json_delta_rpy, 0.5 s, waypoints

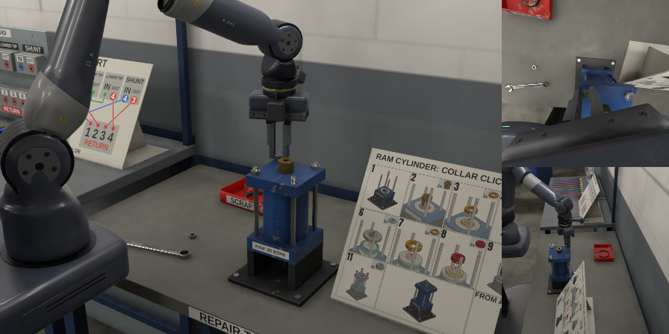R 449 -241 249, 0 0 -100, 37 -93 0, 17. Base. Camera -528 -850 665, 77 53 -36, 57 -82 -2

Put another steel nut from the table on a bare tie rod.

{"arm": {"position": {"x": -0.7, "y": 0.2, "z": -1.5}, "rotation": {"roll": 0.0, "pitch": 0.0, "yaw": -37.9}, "grip": 0.29}, "base": {"forward": 0.0, "left": 0.2, "turn_left": 0.0}}
